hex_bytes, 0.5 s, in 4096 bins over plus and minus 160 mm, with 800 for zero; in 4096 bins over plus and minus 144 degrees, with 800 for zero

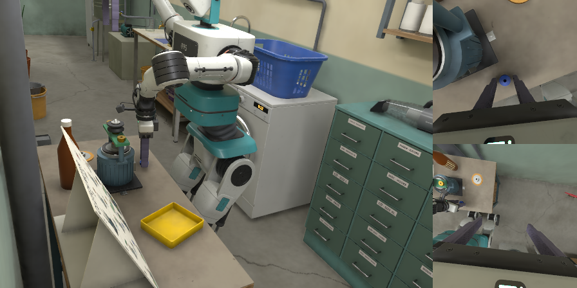R -390 227 1462, 0 100 0, -48 0 88, 128. L -193 642 1158, 0 100 0, -23 0 97, 47. Base. Camera 1432, 5 43 90, 99 -11 0

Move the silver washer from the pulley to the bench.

8008008008008008000008456BF39B803802867AD2800800800
